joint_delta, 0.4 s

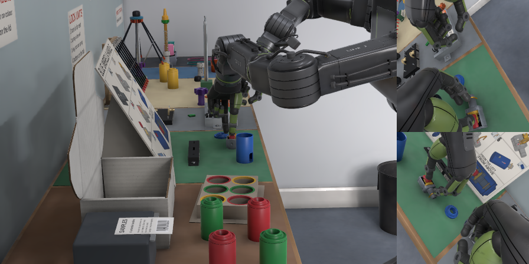R joints 97 67 -105 135 -123 56 -126, 401 -184 68, 0 1 -100, 91 42 1, 0, tips 17 37 106, 19 57 108, 7 44 74, -10 40 66, -21 40 59. L joints 79 18 -83 92 83 -64 -11, 449 -54 43, 2 13 -99, -13 98 13, 22, tips 15 -29 124, 24 -65 125, 6 -68 125, -9 -40 66, -21 -39 60. Torso joints 273. Base. Camera 504 1505 486, 2 -96 -28, -100 -1 -2

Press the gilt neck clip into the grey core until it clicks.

R500499500497502499498501t500500500m500500500r500500500l500500500 L484499492492489511493504t500503501i500497501m500501500r500500501l500500500 B500500500
